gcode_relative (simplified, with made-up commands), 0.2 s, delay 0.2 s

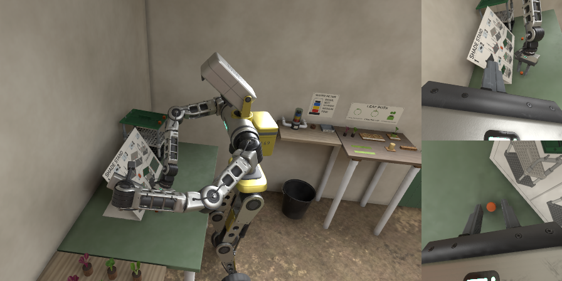R 452 124 19, 35 36 -87, 72 -69 0, 36. L 548 284 361, 7 -90 -43, -86 17 -49, 0. Base. Camera 399 1107 1073, -16 -82 -55, -99 15 6

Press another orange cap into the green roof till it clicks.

T1 G91 G1 X0.0 Y0.0 Z0.0 A0.0 B0.0 C0.0 S0.4
